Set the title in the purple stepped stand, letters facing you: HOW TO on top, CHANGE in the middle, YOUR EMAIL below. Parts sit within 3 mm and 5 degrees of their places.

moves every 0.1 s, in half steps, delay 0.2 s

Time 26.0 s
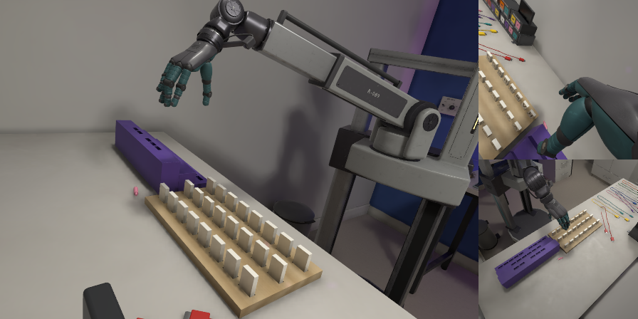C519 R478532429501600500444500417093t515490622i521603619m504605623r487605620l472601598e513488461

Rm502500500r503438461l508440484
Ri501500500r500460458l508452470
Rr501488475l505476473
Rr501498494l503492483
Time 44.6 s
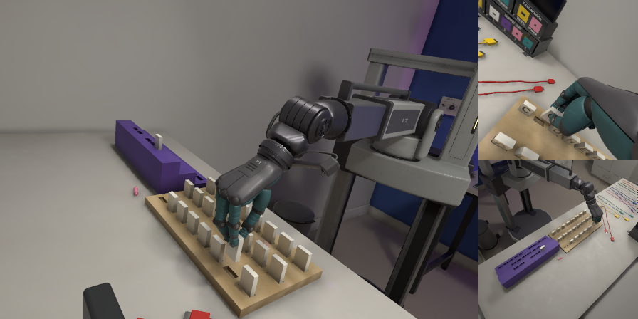C519 R512570362497600497420496439005t516537622i524558622m507557623r492529568l484531558e551523401

R444448594496500503500
R437464603493500505500r500500497
R434472605491500505500
R436476605493502505500
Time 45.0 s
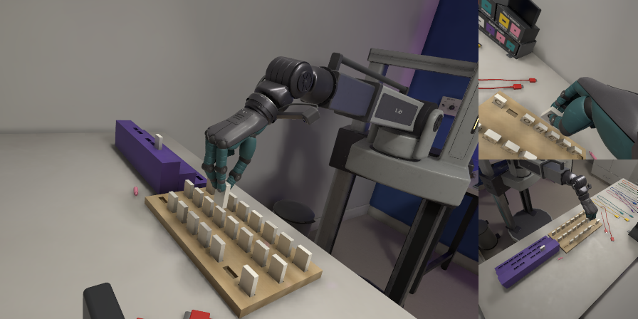C519 R502555379496600494421493440005t516537622i524558622m507557623r492529565l483531556e544510415

R436476605493502505500
R436474607491502505500
R436474607491502507500
R436474607491500507500
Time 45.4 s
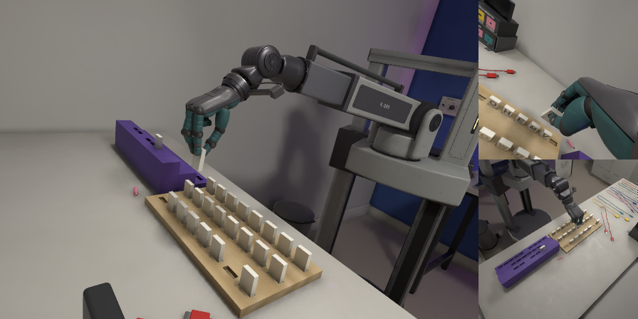C519 R488549403492599487421486441005t516537622i524558622m507557623r492528564l483531556e535507437

R437474603491500505500
R436474605491502505500
R437476603491502507500
R437476603491502507500
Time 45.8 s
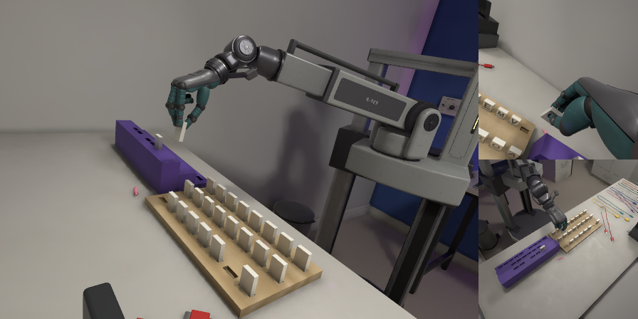C519 R474543427487597480421478443005t516537622i524558622m507557623r492528564l483531556e524505460

R437476603493502505500
R439482603496502503500
R444514590496500503500
R455550571496500503500
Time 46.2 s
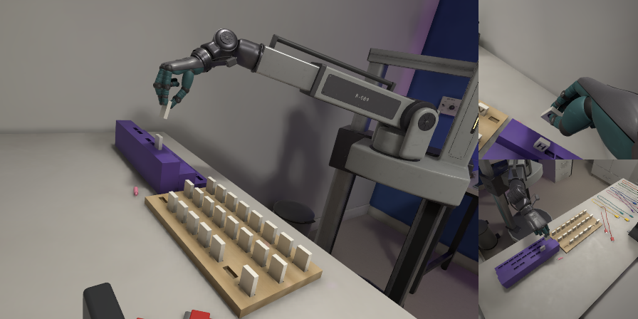C519 R460538450483595474422471445005t516537622i524558622m507557623r492528564l483531556e513502481

R475580539
R493592511500502502500
R500578498
R501552496
